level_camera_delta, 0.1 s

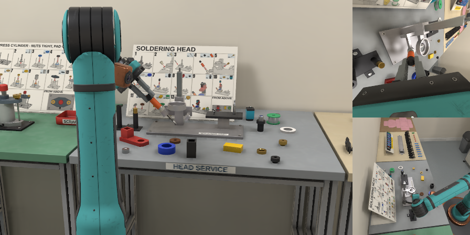R -95 343 1416, 71 69 -11, 68 -72 -10, 18. Camera 468, 0 28 96, 100 0 0

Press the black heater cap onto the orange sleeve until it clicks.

R498503501499500495482
